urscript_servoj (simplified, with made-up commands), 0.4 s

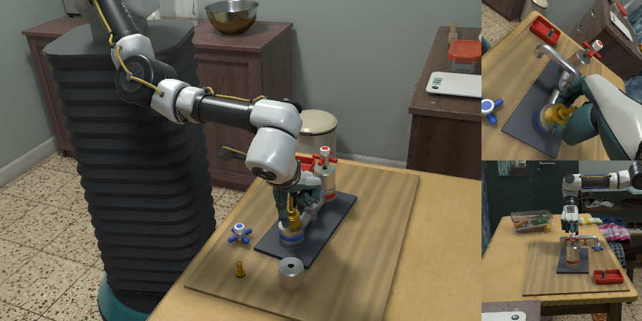R joints 31 38 53 68 -90 -90, 455 -456 90, -1 0 -100, 37 93 0, 31, tips 15 24 125, 24 69 125, 6 70 125, -10 40 62, -21 40 56. Torso joints 410. Base. Camera 512 -1253 682, -16 85 -50, 99 15 -7
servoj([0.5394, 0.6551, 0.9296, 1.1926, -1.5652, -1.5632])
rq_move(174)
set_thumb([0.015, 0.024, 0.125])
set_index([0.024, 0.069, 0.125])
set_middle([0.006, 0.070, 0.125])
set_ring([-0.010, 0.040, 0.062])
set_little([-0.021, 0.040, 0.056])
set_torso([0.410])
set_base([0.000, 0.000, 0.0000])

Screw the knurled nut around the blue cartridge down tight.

servoj([0.1525, 0.7492, 1.4080, 1.1536, -1.0893, -0.7387])
rq_move(215)
set_thumb([0.016, 0.039, 0.121])
set_index([0.023, 0.063, 0.124])
set_middle([0.006, 0.062, 0.123])
set_ring([-0.010, 0.041, 0.058])
set_little([-0.021, 0.040, 0.054])
set_base([0.000, 0.000, 0.0004])
